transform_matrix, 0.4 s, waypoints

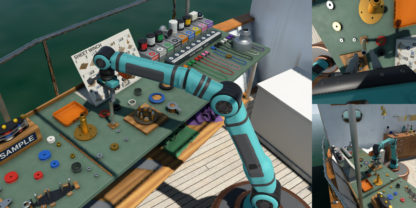R 716 479 185, 0 0 -100, 97 24 0, 34. Base. Camera -420 991 1168, 63 -44 -64, -57 -82 0
matrix: -0.236 0.972 0.002 0.716 0.972 0.236 -0.002 0.479 -0.002 0.001 -1.000 0.185; gripper: 0.034
base: 0.000 0.000 0.000

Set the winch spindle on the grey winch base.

matrix: -0.236 0.972 0.002 0.717 0.972 0.236 -0.002 0.478 -0.002 0.002 -1.000 0.140
